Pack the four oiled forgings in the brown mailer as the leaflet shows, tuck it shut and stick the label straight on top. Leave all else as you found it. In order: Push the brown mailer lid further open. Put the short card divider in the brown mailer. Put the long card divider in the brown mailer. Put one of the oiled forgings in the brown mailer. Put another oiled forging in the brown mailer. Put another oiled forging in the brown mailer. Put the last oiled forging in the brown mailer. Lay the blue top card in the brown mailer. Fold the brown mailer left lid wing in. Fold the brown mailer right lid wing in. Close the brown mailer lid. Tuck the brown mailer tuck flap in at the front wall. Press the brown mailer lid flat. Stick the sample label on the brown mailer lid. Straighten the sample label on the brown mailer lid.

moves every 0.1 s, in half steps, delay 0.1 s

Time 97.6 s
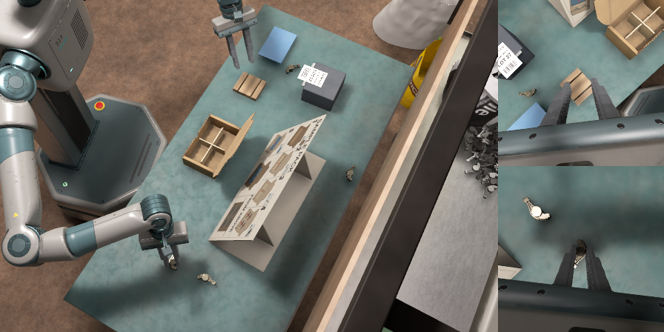C566 R442885342504597474401500484019e356828340 L496853496519591462410500455040e467814602

hold
R499498502500500500491
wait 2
R500462506500496500500
R502428516499488497500
R508404542498466495500
R515404573496444494500
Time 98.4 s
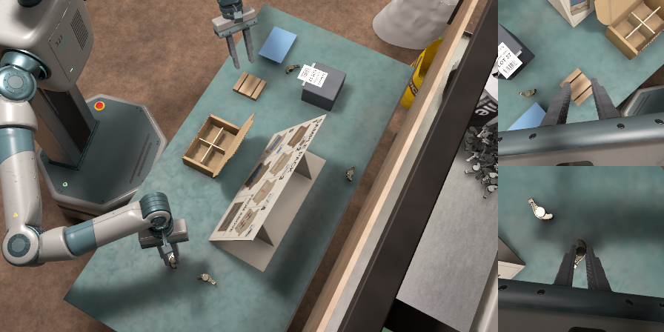C566 R442880343505597474402500481019e357826340 L496853496519591462410500455040e467814602

R521416595496426494500
R526432609495420496500
R529452618492418499500
R530468625491416501500
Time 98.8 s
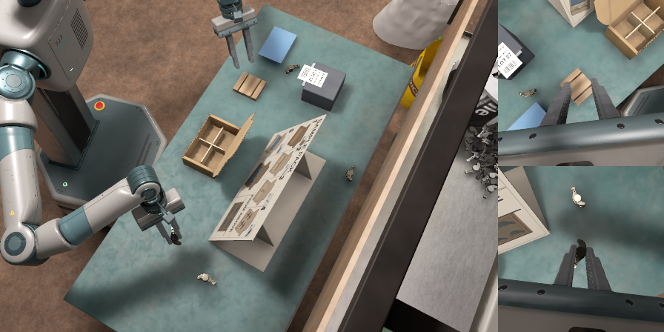C566 R445865358519595476417503445019e358822340 L496853496519591462410500455040e467814602

R530482630490416502500e564502518
R531492632490418504500e571504521
R532496635490418504500
R532498637491418507500
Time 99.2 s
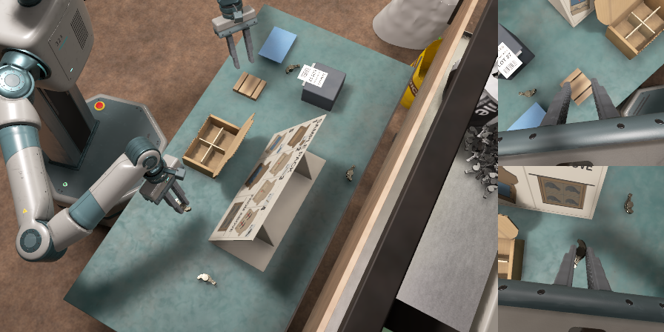C566 R451861380528594482455497411019e369823342 L496853496519591462410500455040e467814602

R532498637492418508500
R531498634492418508500
R531498634495418507500
R531498634495418507500
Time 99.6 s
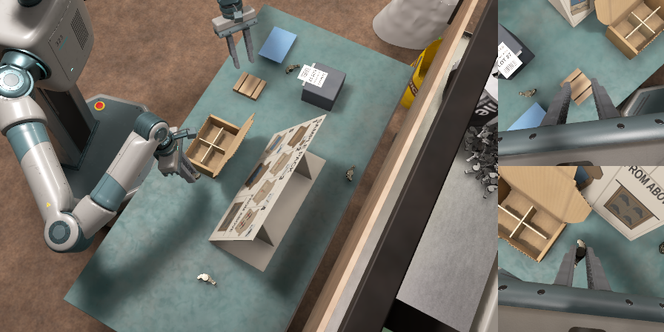C566 R457861404530595492504490401019e385824349 L496853496519591462410500455040e467814602

R529502632497418507500
R530506630499416508500
R530518625505418509500
R528528620510420508500
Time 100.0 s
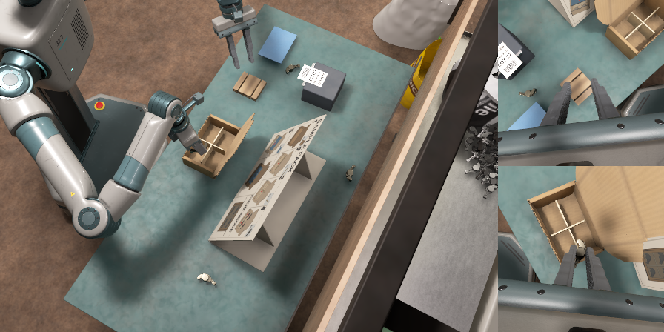C566 R463862427526596504553489416019e401825359 L496853496519591462410500455040e467814602

R522534607511428509500
R518534588512438507500
R511522557511460505500
hold
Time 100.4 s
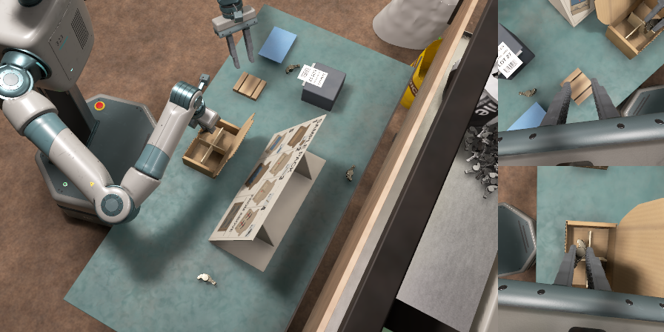C566 R468867447514597519585498448019e411830369 L496853496519591462410500455040e467814602

R500500506503494499500
hold
hold
R496516498
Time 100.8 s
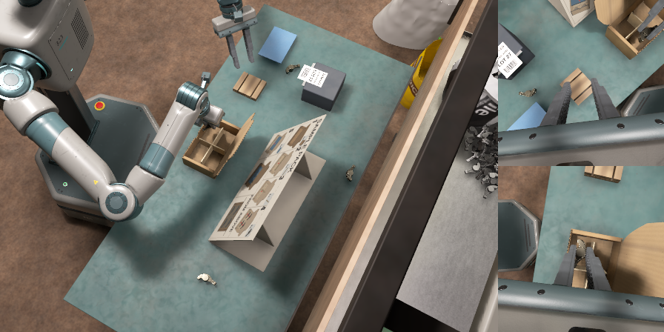C566 R469869450512596523590500455019e412831371 L496853496519591462410500455040e467814602

R495534496
R495550496
R496554498
R498556499
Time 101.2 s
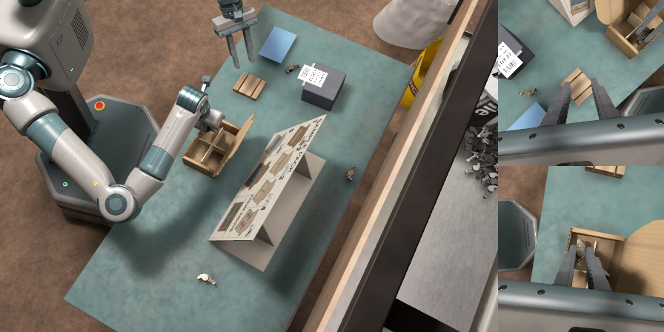C566 R469874450512597523589500455019e411834370 L496853496519591462410500455040e467814602

R498552499
R500534500
hold
hold
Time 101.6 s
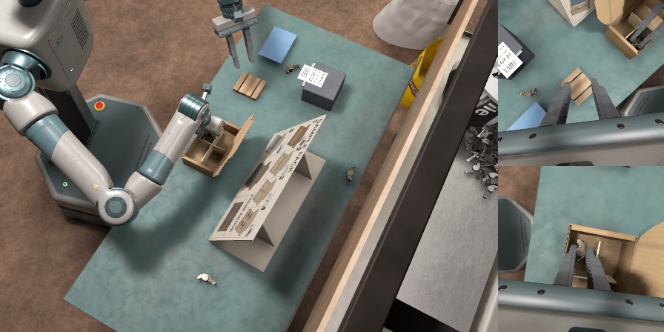C566 R469883450512597523590500455019e409839370 L496853496519591462410500455040e467814602

hold
R497498501500500500510
R497498501500500500504 L498498499
R497492501
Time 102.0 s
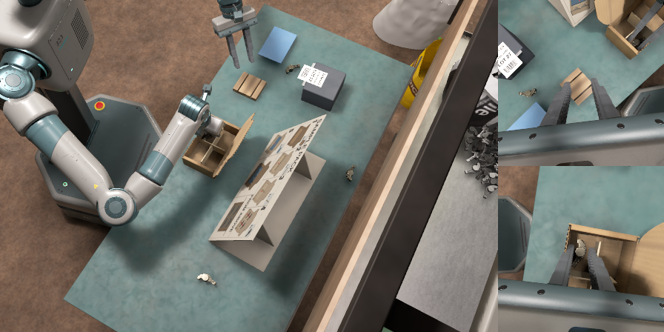C566 R469884450512597523589500455029e409839370 L496853496519591462410500455040e467814602

R498464499
R496432498
R493400497498498499500
R485392489495494496500
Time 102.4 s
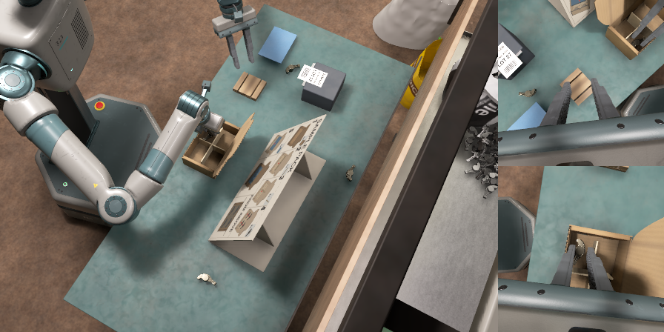C566 R468877449512597523589499455023e410836370 L496853496519591462410500455040e467814602

R455414462484480487500
R428446429471464477500
R426474393463450474500
R444488370462444477500
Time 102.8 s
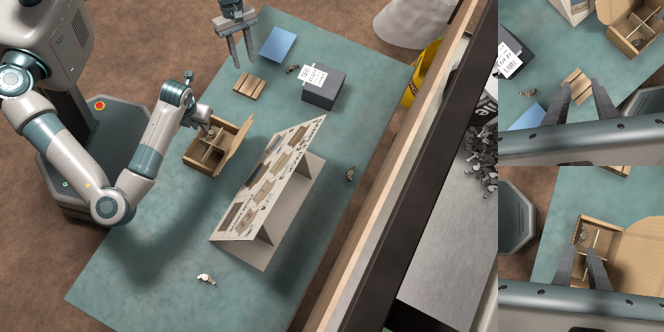C566 R460863442519597514594486470023e408826365 L496853496519591462410500456040e467814602

R469496357463444485500
R485498350463444491519
R494498350464446493500e405470441
R495498351464446493500
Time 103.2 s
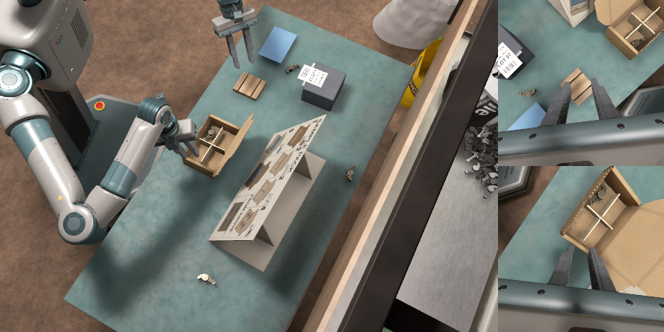C566 R455862416526596500596474508042e392821352 L496853496519591462410500456040e467814602

R497498351465446496500
R496498353467446497500
R496498353470448500500
R498498354470448505500
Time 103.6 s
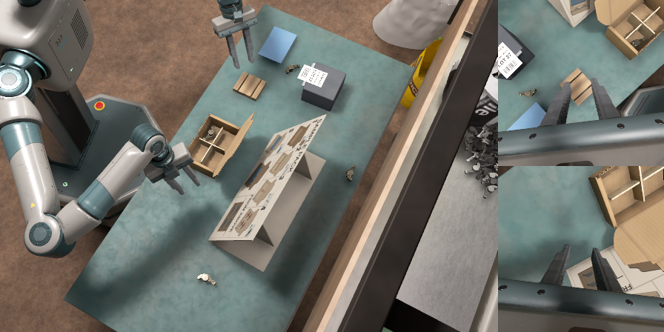C566 R455862390531595490587477544042e374817343 L496853496519591462410500455040e467814602

R500498355473446508500
R506500355475446509500
R516508359479446509500
R527516364483446510500
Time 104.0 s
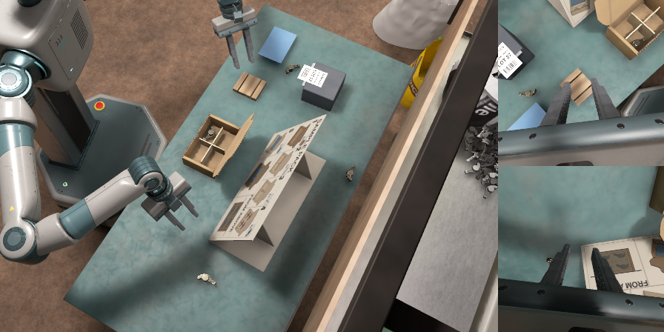C566 R455862364530594486568489573042e360814339 L496853496519591462410500455040e467814602

R539526371489446511500
R548530379493446512500
R551532393495450511500
R547528413498458510500
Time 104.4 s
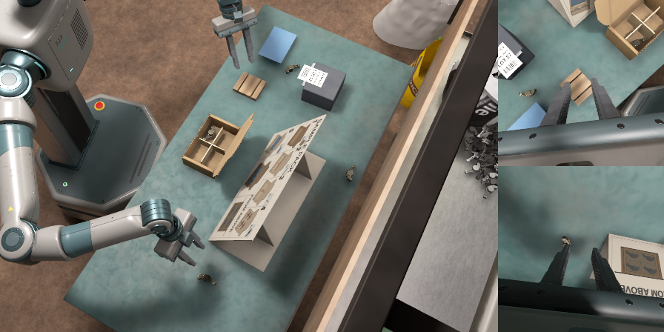C566 R462867340527596490541498591042e359815339 L496853496519591462410500455040e467814602

R529518447498474506500
R514506478
hold
hold
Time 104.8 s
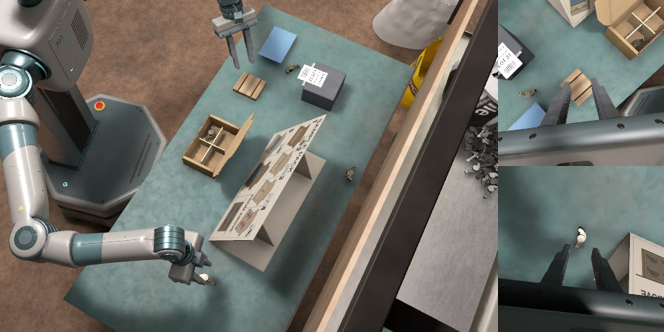C566 R467871331525597494526499597042e366816340 L496853496519591462410500456040e467814602

hold
hold
hold
R500498504
R500496504
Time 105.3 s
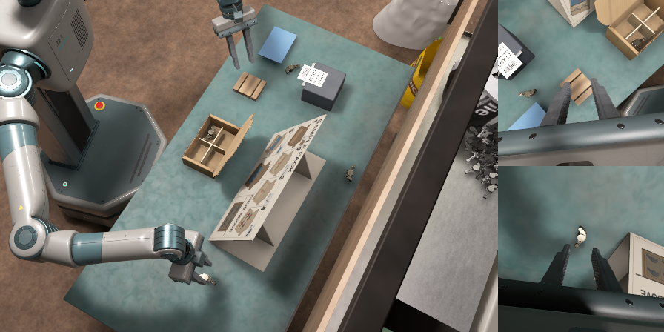C566 R467871331525597493526500596042e366816340 L496853496519591462410500455040e467814602

hold
hold
hold
R496518500
R492538499
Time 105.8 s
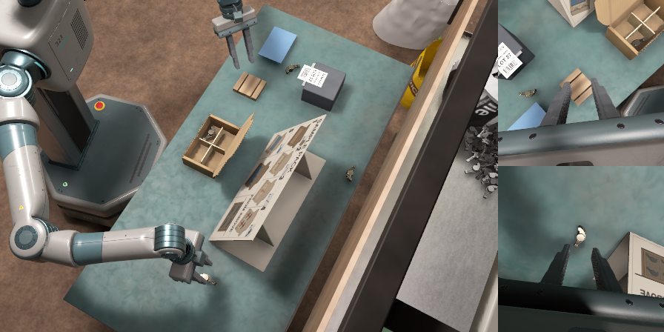C566 R467871331525597493526500596042e366816340 L496853496519591462410500455040e467814602

R492550499e496512500
R494550500
R497546501
R497544501
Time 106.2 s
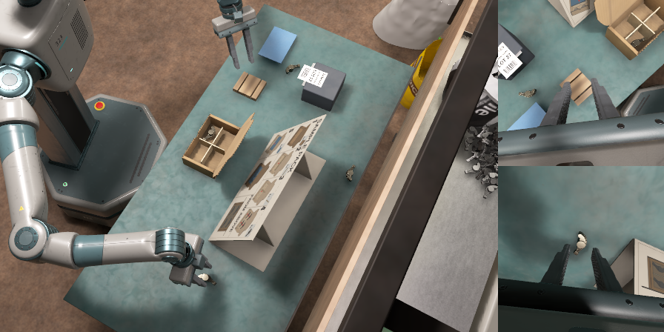C566 R467878331525597493526500596042e365817340 L496853496519591462410500455040e467814602

R498528504
R498512504
hold
hold
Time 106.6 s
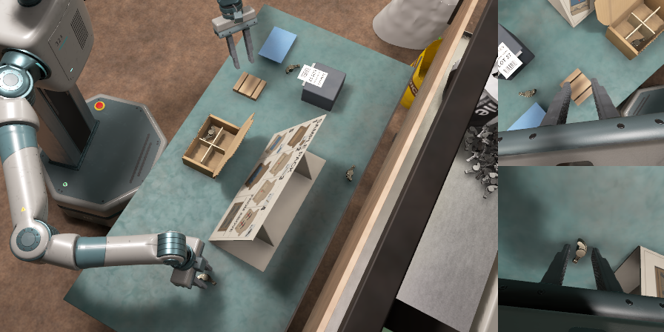C566 R467885331525597493526500596042e364820341 L496853496519591462410500455040e467814602

R497498501500500500470
hold
hold
R499496502
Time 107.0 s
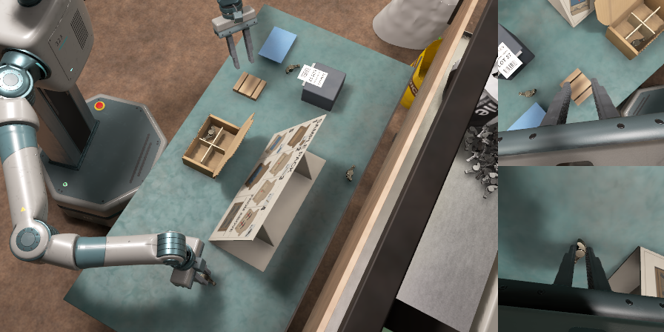C566 R466885331525597493526500596019e364820340 L496853496519591462410500455040e467814602

hold
R499496502500500500492
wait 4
R497496501
hold
hold
R498460506498504499500
R496424514499508497500
R495390537497524492500
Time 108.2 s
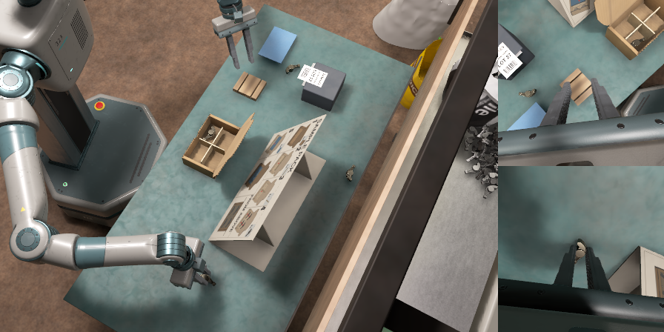C566 R466883331525597493527500596019e364819340 L496853496519591462410500455040e467814602

R493378562496542488500
R492380586498556484500
R492390603502562484500
R491412620508564486500
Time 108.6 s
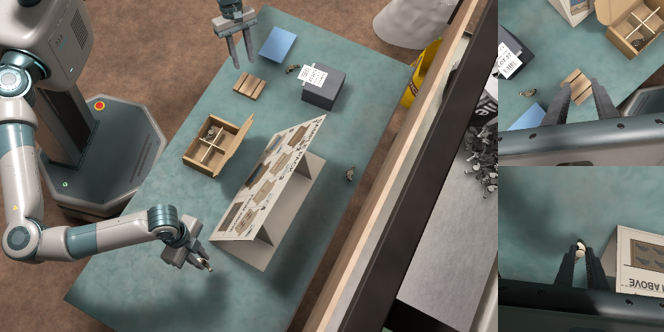C566 R466863339529594485547499588019e362813339 L496853496519591462410500455040e467814602

R489436634514564486500
R488464647518562488500
R488484653522560488500
R486494657525560491500e575506527
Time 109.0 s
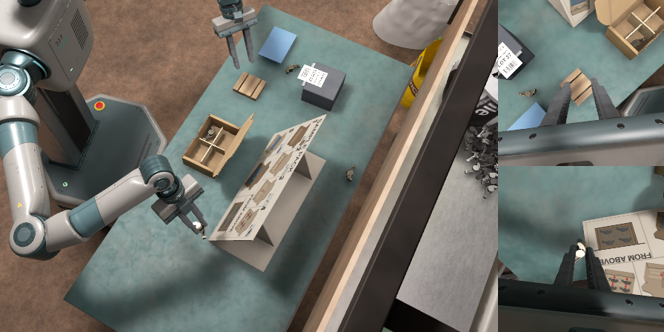C566 R464851362531593479577489563019e369811341 L496853496519591462410500455040e467814602

R486498657526560494500e587500536
R486500659527560498500e593482541
R487502660525560502500e596456545
R486512657521562507500e604440557 Le502506496
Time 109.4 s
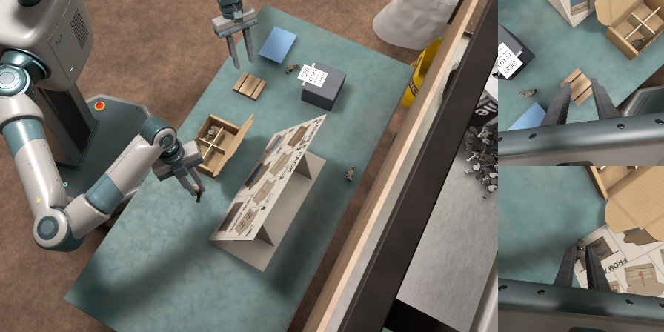C566 R462850389529594482593477528019e383811346 L496853496519591462410500455040e467814602

R489524651515566511500e614432574
R487550640507568520500e624438593
R488570627498568530500e626450607
R490578606494562534500e619472615
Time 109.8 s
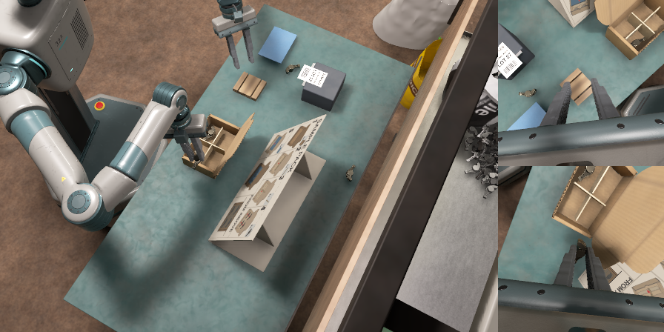C566 R460855416515597482598482488019e403800359 L496853496519591462410500455040e467814602

R492570586491552531500e599488606
R493548553494532519500e558496568
hold
R496502505499504502500
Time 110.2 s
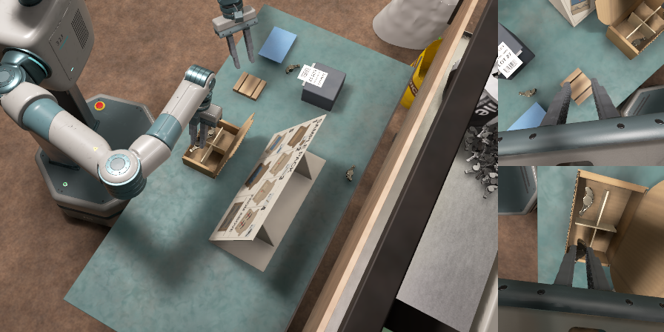C566 R459868432490597476590499457019e421796377 L496853496519591462410500455040e467814602

hold
R498498499500500500500
hold
hold
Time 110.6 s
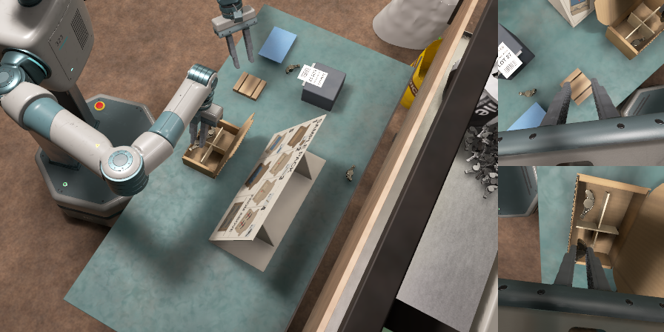C566 R459868433488596476589500455019e421795378 L496853496519591462410500455040e467814602

R496500498
R497500497
hold
hold
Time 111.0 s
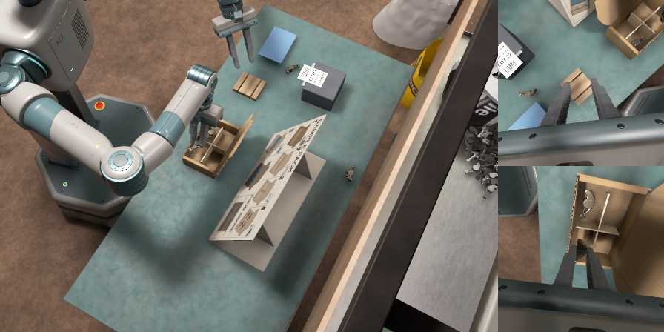C566 R459869433489597476589500455019e421795377 L496853496519591462410500455040e467814602

hold
R497500501494500504500
R497502503489498506500e523484533
R498518504489498506500e524480536
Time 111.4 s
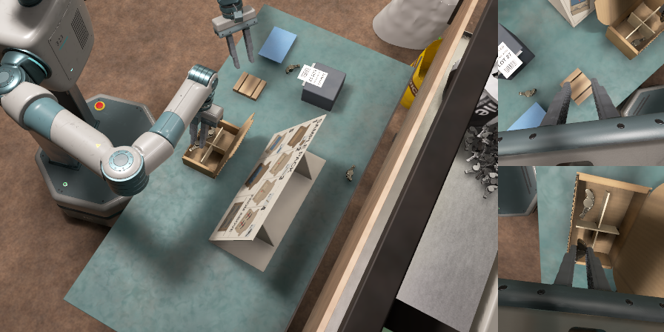C566 R459869432487596475590500455019e421795378 L496853496519591462410500455040e467814602

R499536502e515494521
R498550499
R497554497
R498554499
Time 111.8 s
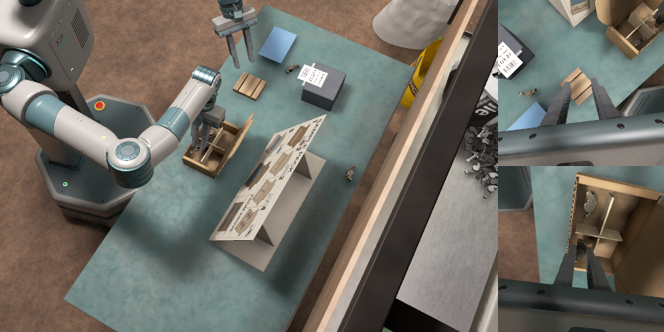C566 R459876433485595471590500456019e425794382 L496853496519591462410500455040e467814602

R497550501
R497532501
hold
R498502499
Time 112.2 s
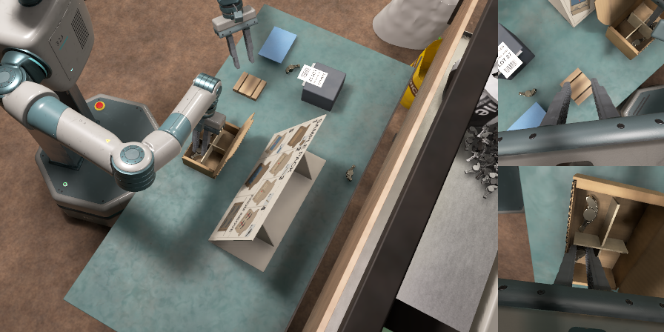C566 R459884433485595471590500456019e425799382 L496853496519591462410500455040e467814602

hold
hold
R498500499500500500510 L515506506503482503503
R498494499500500500504 L532512516503462508500e506494485
R498464499 L549518523506442511500e509494478
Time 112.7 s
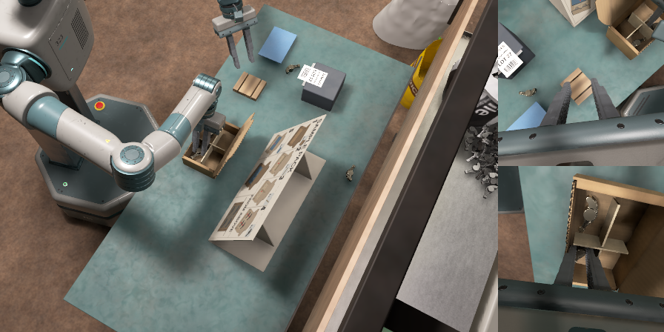C566 R459884433486595471590500456019e425800382 L497853497519591463412500453043e467814602

R499428497 L557522528506432511500e511494474
R496396494500504496500 L559524529505426513500
R492386482501510492500 L560526532505424513500
R484402446507526479500 L563524531504424512500
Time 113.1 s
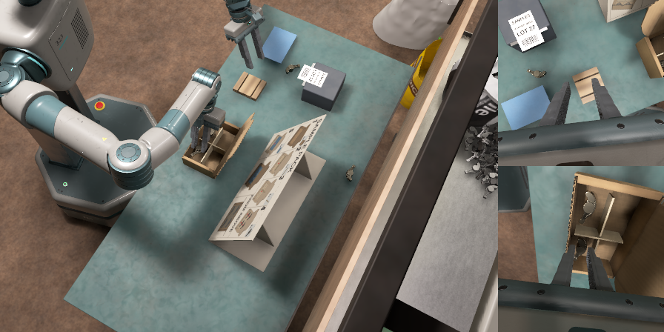C566 R459874432486595471590500456023e424794381 L507857501524594475436496423043e469813598

R474428407515544465500 L563524531502424510500
R467454378520556456500 L562524528501424507500
R464466368524560454500e329506359 L561524530500424504500
R464476368527562455500 L563526531500424504500
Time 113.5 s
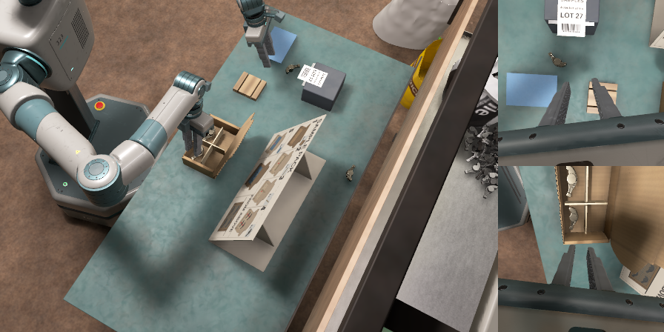C566 R456860419498598480576488436023e407787364 L518862507526596488479493403043e471814593

R466480369529562458517 L564526533503424503500
R466482369533562462500 L565526532506424502500
R466482369535560463500 L563524531508424501500
R468480380535554467500 L556520528508432501500
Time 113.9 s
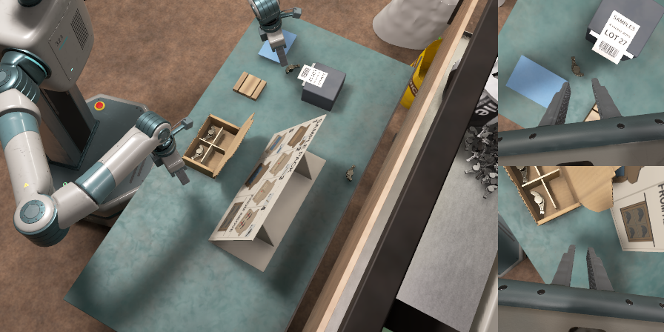C566 R450856395520598494543486411023e373792343 L530867512525597501526495404043e473815585

R473480400531546474500 L545516523508442501500
R483484437520530482500 L527510518506462500500
R493490471
L504500506
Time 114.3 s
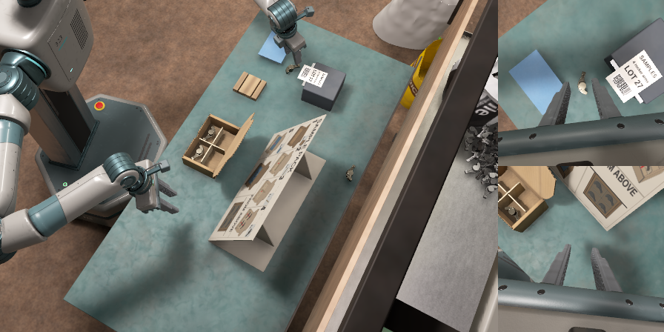C566 R445853376536593504513500401040e345799337 L538870516520597515559500419043e475816575

hold
hold
hold
hold
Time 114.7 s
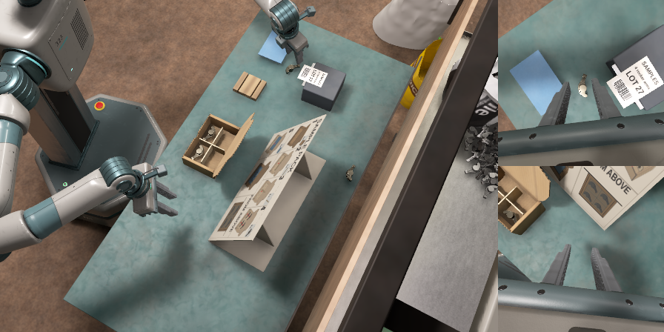C566 R445853375537593505512500401040e343800336 L539871517520597516561500421043e475815574

hold
hold
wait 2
R500496506
hold
